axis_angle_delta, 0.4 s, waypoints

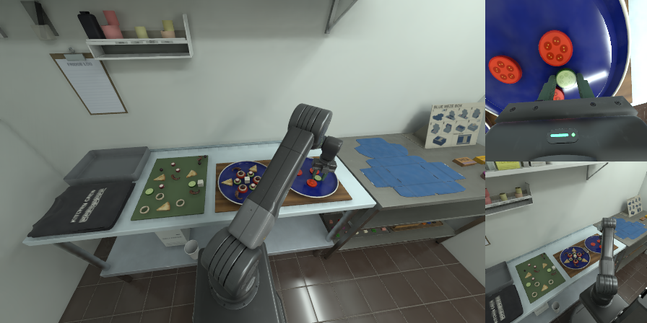R 480 -512 34, 0 0 -100, -34 -94 0, 41. Base. Head -7 42. Camera -85 -13 718, 74 -9 -67, -12 -99 0

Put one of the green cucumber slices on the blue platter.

position: 0.1 0.0 0.0; rotation: -0.65 -0.76 -0.03 0.1; gripper: 5.6
base: 0.0 0.0 0.0
head: 0.1 0.0
